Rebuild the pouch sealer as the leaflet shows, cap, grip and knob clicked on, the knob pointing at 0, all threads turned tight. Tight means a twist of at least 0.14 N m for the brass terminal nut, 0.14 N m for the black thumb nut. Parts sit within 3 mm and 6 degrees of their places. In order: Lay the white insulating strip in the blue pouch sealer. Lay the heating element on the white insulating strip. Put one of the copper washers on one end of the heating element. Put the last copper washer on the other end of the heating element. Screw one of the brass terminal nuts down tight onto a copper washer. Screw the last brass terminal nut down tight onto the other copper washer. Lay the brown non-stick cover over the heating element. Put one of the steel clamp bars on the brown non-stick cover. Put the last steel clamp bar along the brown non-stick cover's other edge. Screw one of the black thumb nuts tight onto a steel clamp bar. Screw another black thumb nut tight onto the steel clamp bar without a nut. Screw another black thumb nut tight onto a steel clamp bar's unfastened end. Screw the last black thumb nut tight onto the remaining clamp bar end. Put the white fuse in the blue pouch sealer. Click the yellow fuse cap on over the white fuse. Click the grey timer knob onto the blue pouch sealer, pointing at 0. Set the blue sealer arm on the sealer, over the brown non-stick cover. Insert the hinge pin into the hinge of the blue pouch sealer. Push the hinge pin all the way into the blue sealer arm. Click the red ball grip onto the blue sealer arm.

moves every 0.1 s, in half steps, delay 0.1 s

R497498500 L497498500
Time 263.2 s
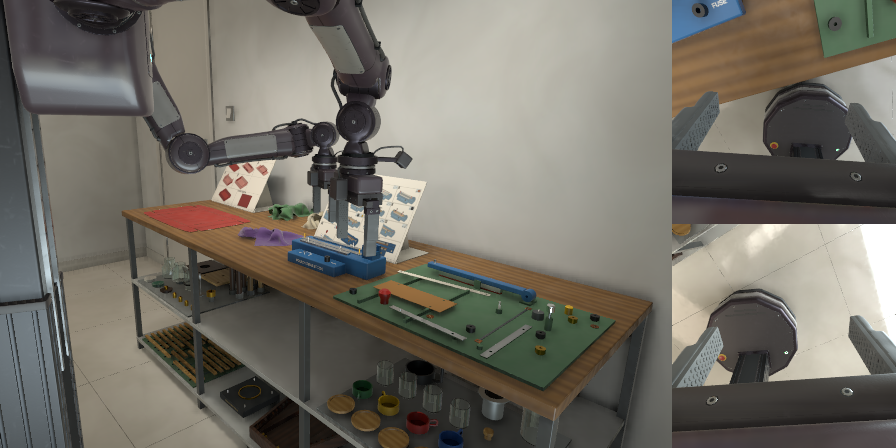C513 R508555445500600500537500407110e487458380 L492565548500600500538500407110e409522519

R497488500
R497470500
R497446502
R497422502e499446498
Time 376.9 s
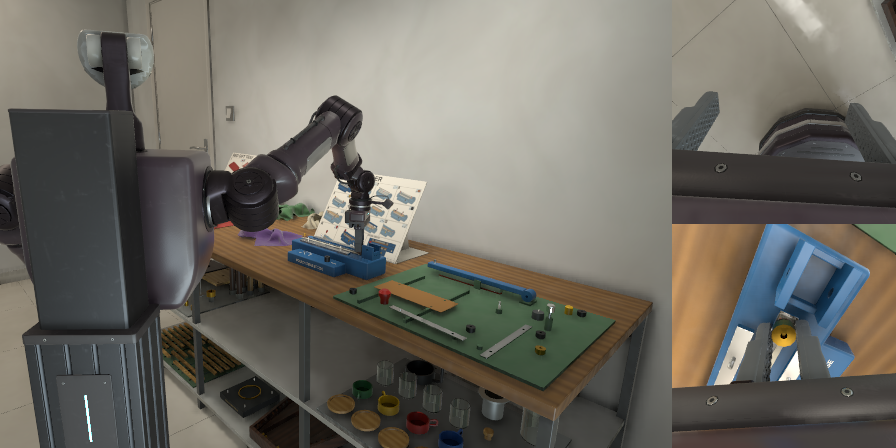C513 R518600585500600500449500414020e501502512 L349649577500600500600500506110e350605490

R499498498502604499500e518528501
R499498496502602499500
R499498496503602500500
R499496496501604502500
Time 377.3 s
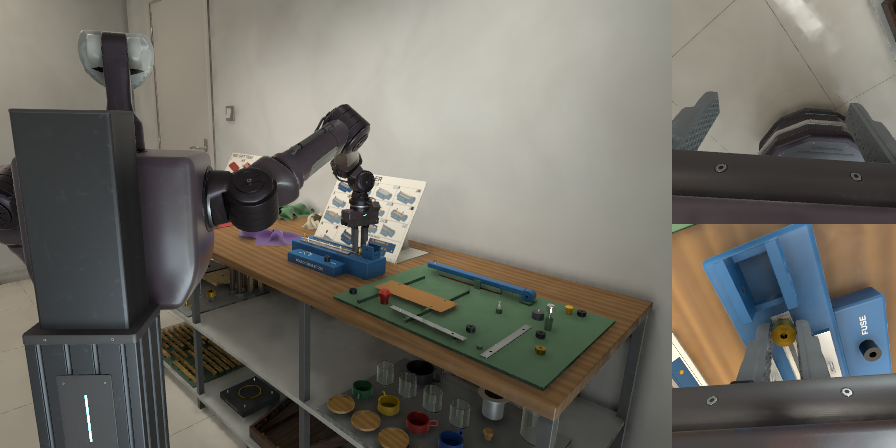C513 R519600585500600500403501475020e505507512 L349649577500600500600500506110e350605490

R498496497500604500500
R498496497500602500500
R498496497500602500500
R498496497500604500500
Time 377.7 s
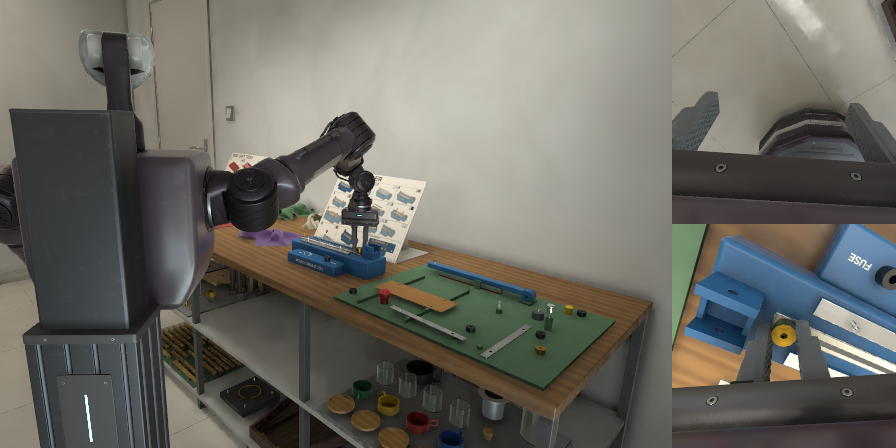C513 R519600585500600500409500542020e507511512 L349649577500600500600500506110e350605490

R498496497500604500500e496506505
R498496497500602500500e494500505
R498496497502602499500e495500506
R498496497502604499500e496502505
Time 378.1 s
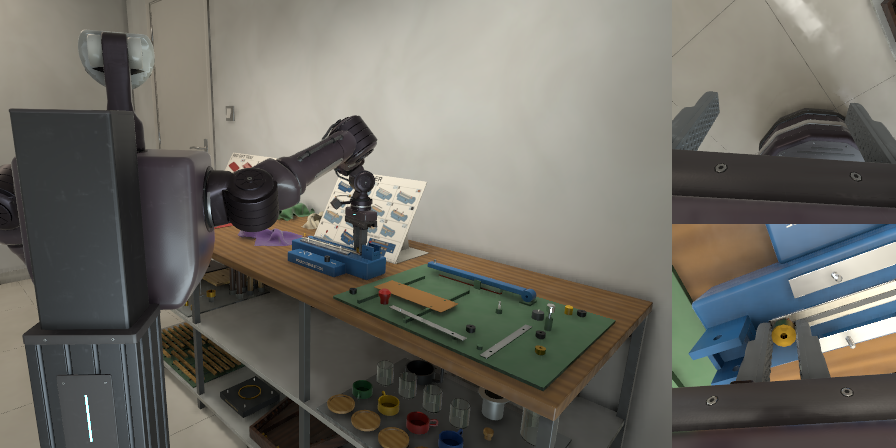C513 R519600585500600500465500594020e508511512 L349649577500600500600500506110e350605490

R498496497500604500500e494502505
R498496497501602502500e495502506
R498496497501602502500e496502505
R498496497500604500500e495502506
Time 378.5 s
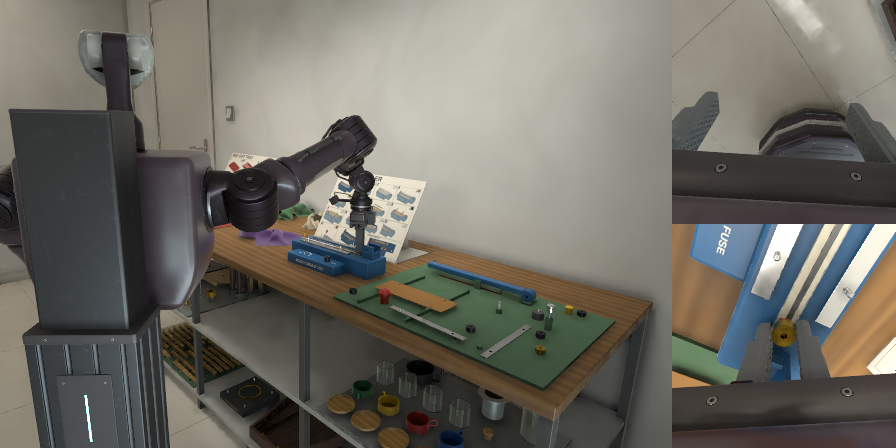C513 R519600585500600500542500591020e508511511 L349649577500600500600500506110e350605490

R498496497502604499500e495502506
R496496498502604499500e495502506
R496496498500602500500e493502508
R496496498500602500500e495502506
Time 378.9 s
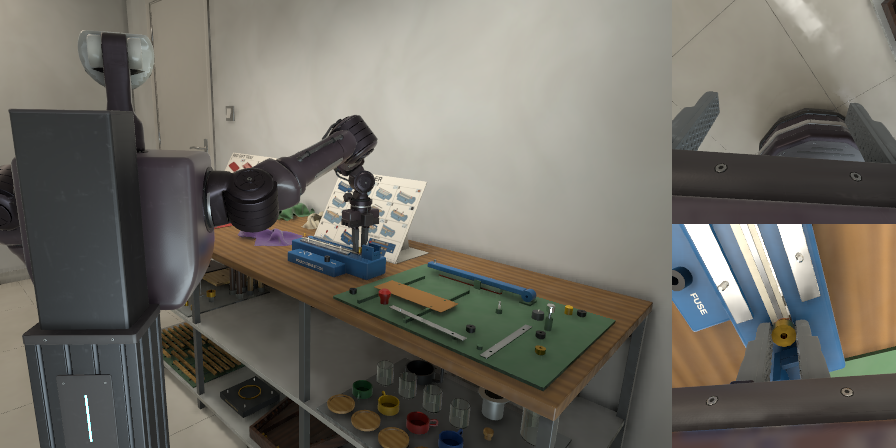C513 R519600585500600500597500525020e508511511 L349649577500600500600500506110e350605490

R498496497500604500500e495502506
R498496497502604499500e495502506
R499496498502604499500
R499496498500596500500
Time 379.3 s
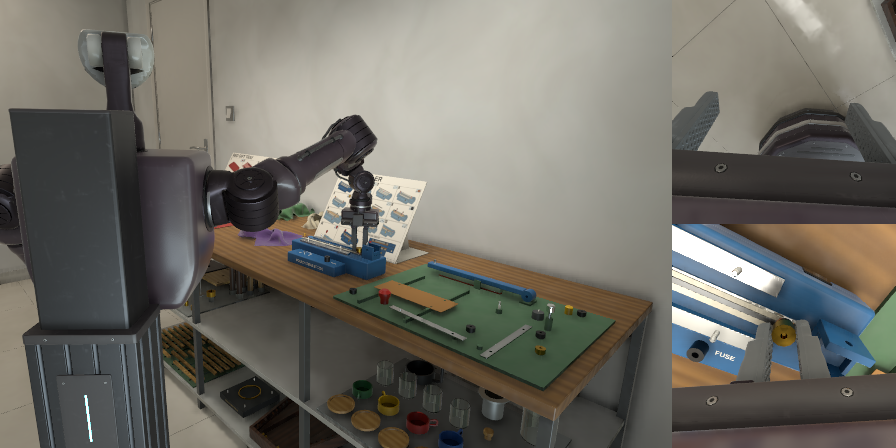C513 R519600585501600500591499458020e508512511 L349649577500600500600500506110e350605490

R499496498500560500500
hold
hold
R499496498502500499500
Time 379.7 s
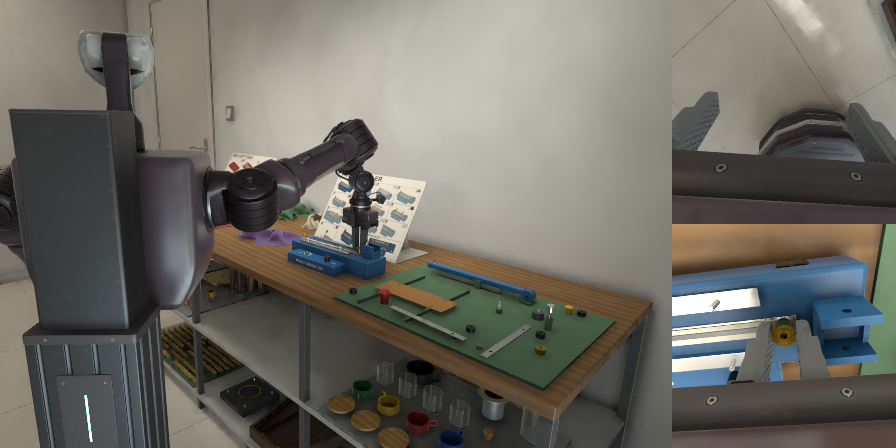C513 R518600585500600499570499428020e509513512 L349649577500600500600500506110e350605490

hold
hold
R499496498500500500510
R499496498500500500506
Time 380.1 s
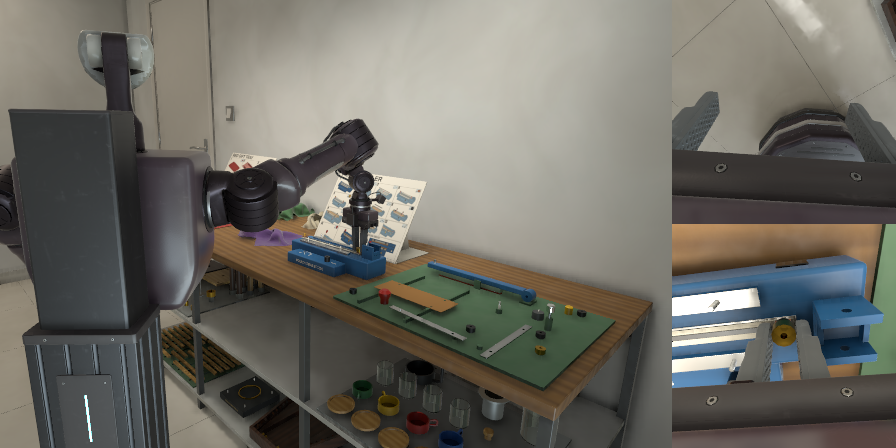C513 R518600585500600500570499428020e509513512 L349649577500600500600500506110e350605490

hold
hold
R499498496502492499500
R499498496502456499500
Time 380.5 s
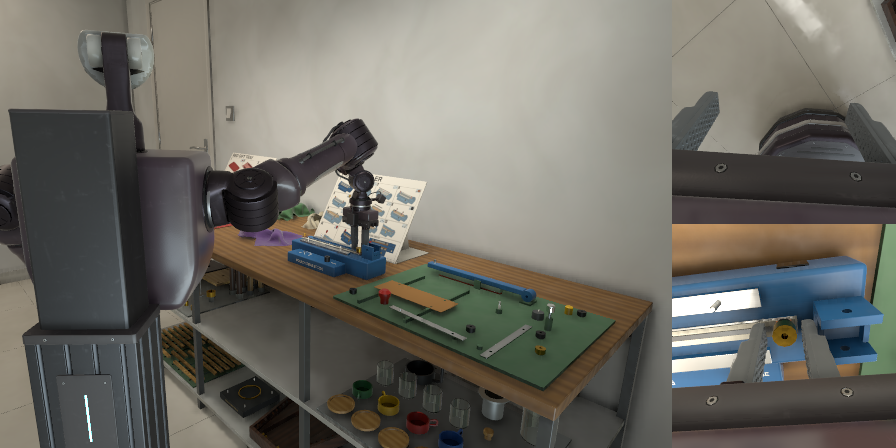C513 R519600585501600500571500430026e509513512 L349649577500600500600500506110e350605490

R498498497500418500500
R496496498500400500500
R498498497500398500500
R498498497500396500500
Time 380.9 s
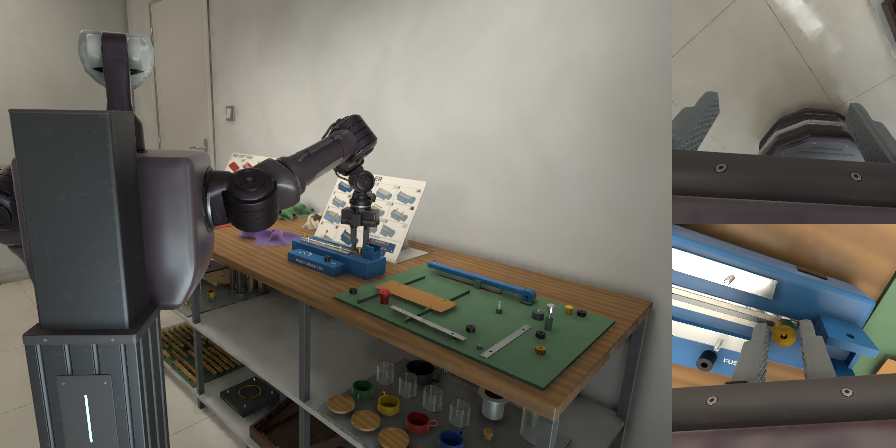C513 R519600585500600500598500482026e507509511 L349649577500600500600500506110e350605490

R499498496499396498500
R499496498499398498500
R499496498500398500500
R499498498500396500500
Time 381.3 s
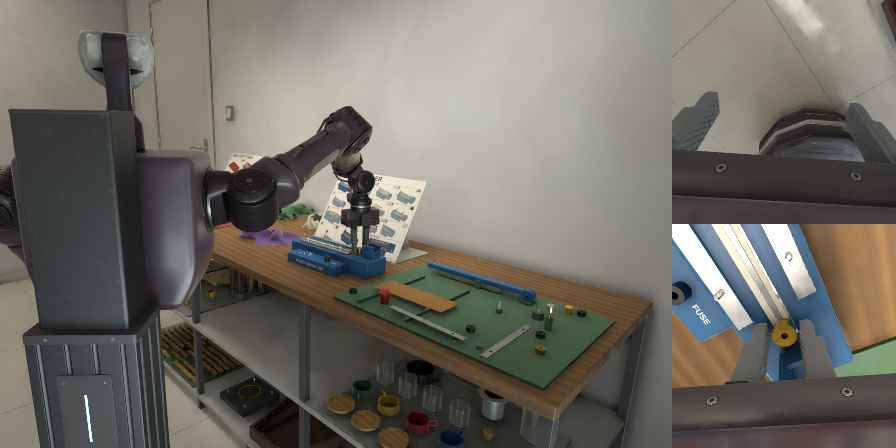C513 R519600585500600500582500557026e504505512 L349649577500600500600500506110e350605490

R499498496500396500500
R499496498500398500500
R498498497500398500500e490498507
R499498498502398499500e499506506
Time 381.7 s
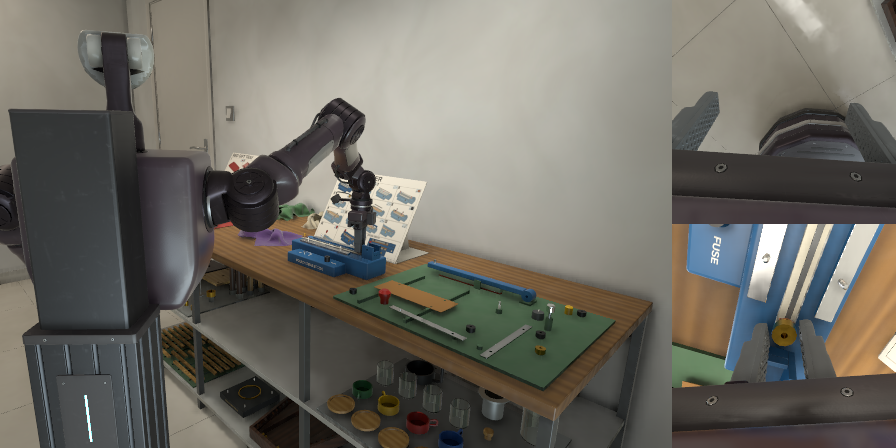C513 R519600585500600500508500600026e500501512 L349649577500600500600500506110e350605490

R499498498502398499500e499506506
R499496498500396500500e498504507
R497496500500396500500e498506507
R498498497500398500500e495504506
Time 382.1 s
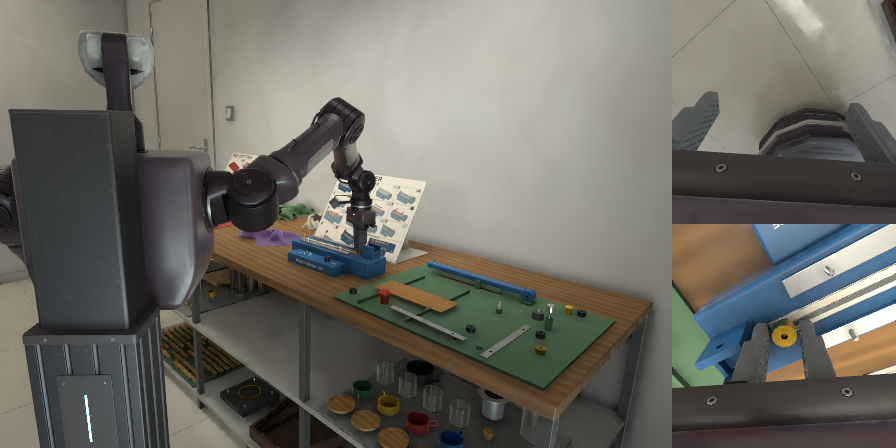C513 R519600585500600500443500582026e501502512 L349648577500600500600500506110e350605490

R498498497499398498500e495504506
R497496500500396500500e496504508
R499498498500396500500e498506507
R499498496500398500500e498504504
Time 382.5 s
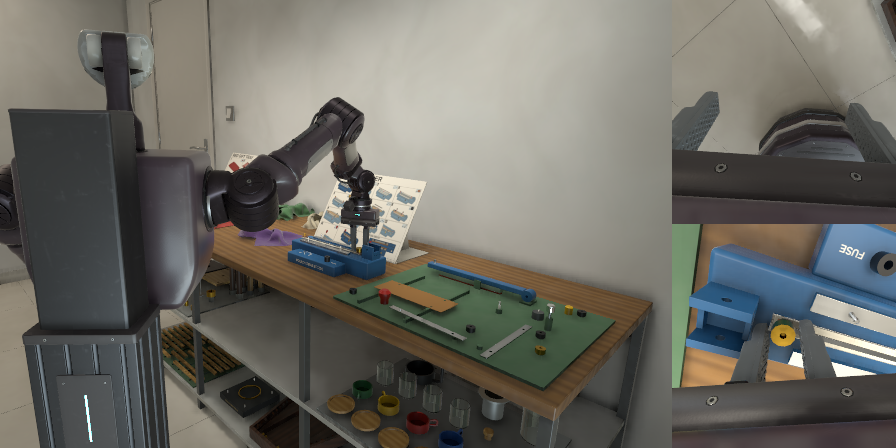C513 R519600585500600500402500518026e501502512 L349649577500600500600500506110e350605490

R498498497500398500500e496504505
R498498497500396500500e496504505
R496498498500396500500e498506507
R497496500500398500500e496504505
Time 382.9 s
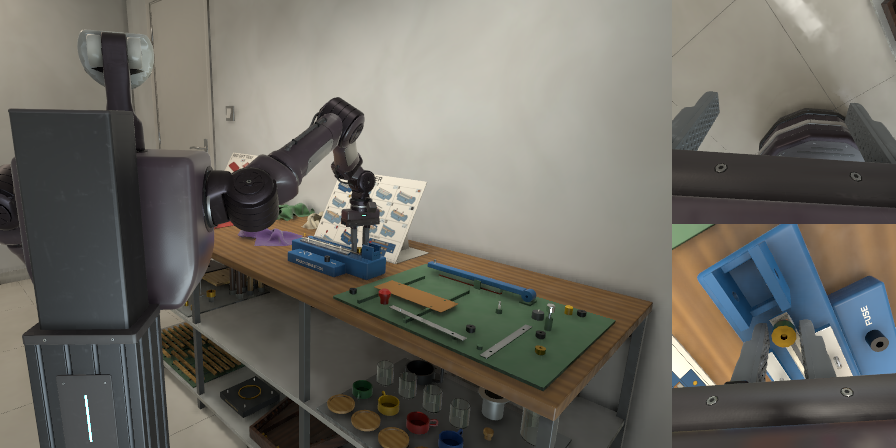C513 R518600585500600500424500435026e501502512 L349649577500600500600500506110e350605490

R499498498500398500500e496504505
R499498496500396500500e495502506
R498496497500404500500
R498496497500440500500
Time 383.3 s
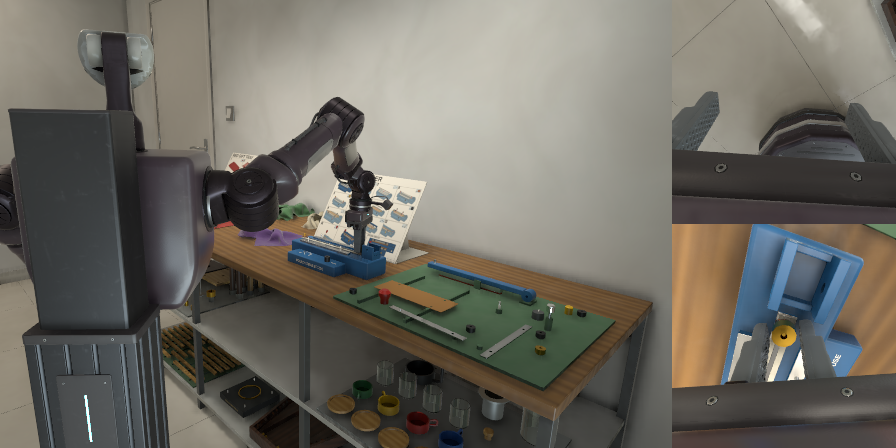C513 R519600585500600500490500401026e500500512 L349649577500600500600500506110e350605490

hold
hold
R499498498502500499500
hold
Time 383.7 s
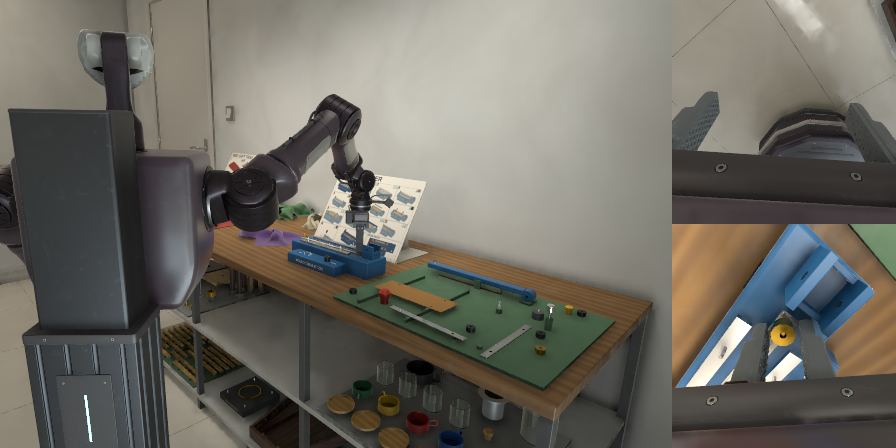C513 R519600585500600500499500400026e499500512 L349649577500600500600500506110e350605490

hold
R498498497500500500474
hold
hold
hold
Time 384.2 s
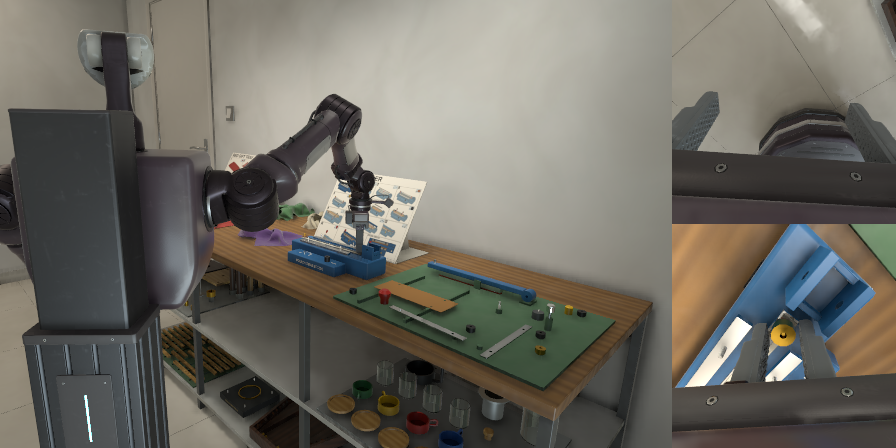C513 R518600585500600501499501400021e499500512 L349649577500600500600500506110e350605490

hold
hold
R498498497500508500500
R499498498500546500500
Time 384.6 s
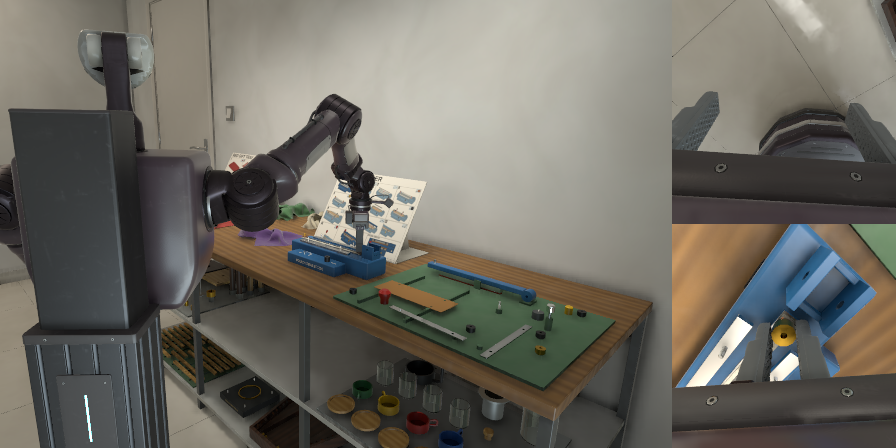C513 R518600585500600501497501400020e499500512 L349649577500600500600500506110e350605490

R499498498500588500500e515526507
R499498498500606500500
R499498498500608500500
R498498497500608500500
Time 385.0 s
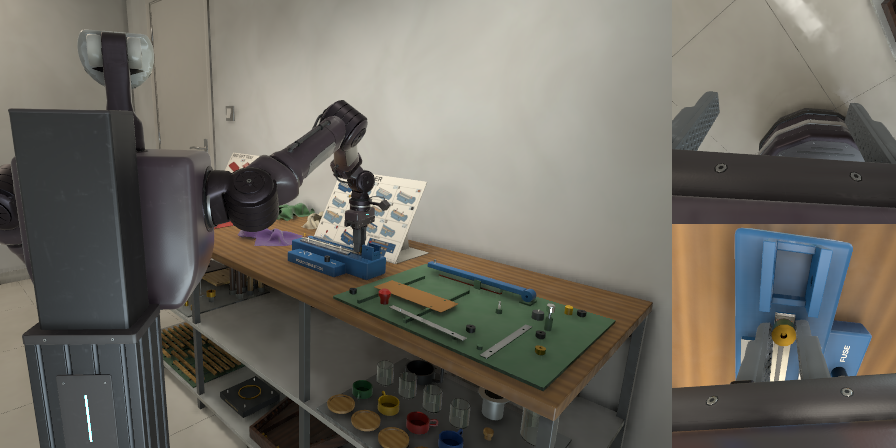C513 R518600585501600500424500435020e503504512 L349649577500600500600500506110e350605490

R498498497501608502500
R498498497501610502500e515530504
R498498497500610500500
R498498497500608500500
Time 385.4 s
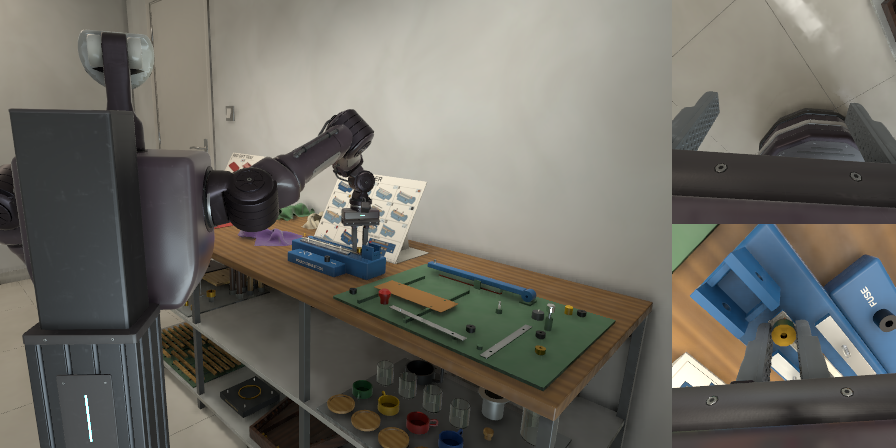C513 R519600585500600500400500503020e507509512 L349649577500600500600500506110e350605490

R498498497500608500500
R498496497502610499500e501510504
R498496497502610499500
R498496497500608500500e494500505
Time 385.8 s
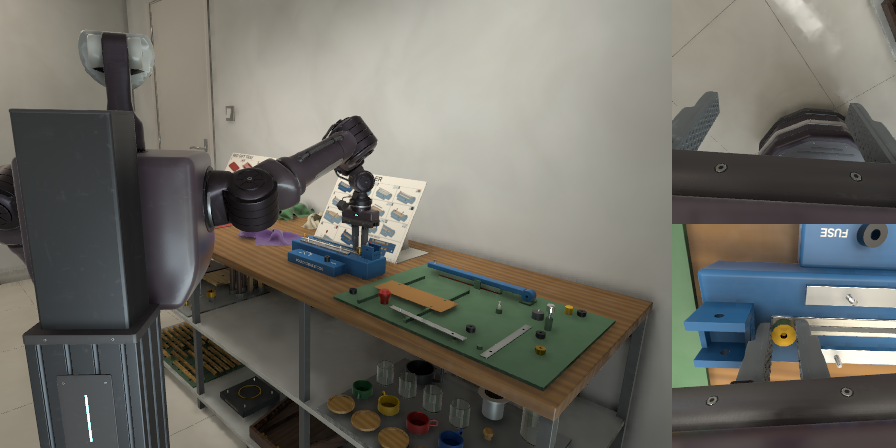C513 R519600585501600500435500576020e508512512 L349649577500600500600500506110e350605490

R498496497501608502500e490494507
R498496497500608500500
R498496497500610500500e496504505
R498496497502610499500e496502505
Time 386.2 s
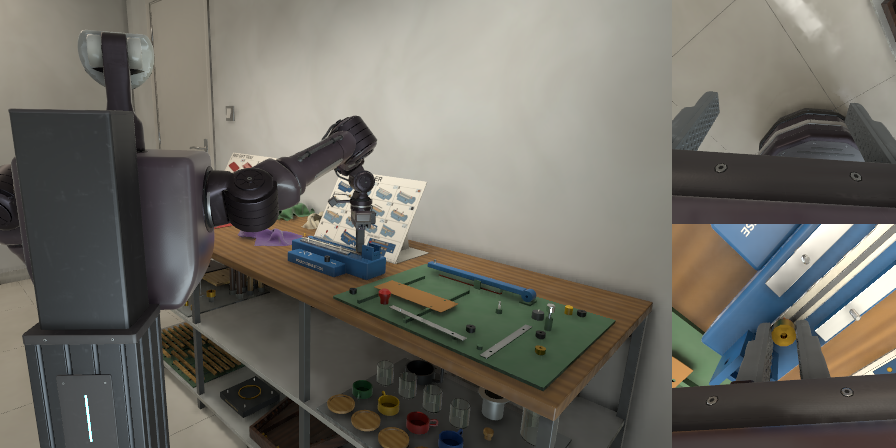C513 R519600585500600500511500599020e508511512 L349649577500600500600500506110e350605490

R498496497502610499500e496502505
R498496497501610502500e496504505
R498496497501602502500e494498505
R498496497500564500500
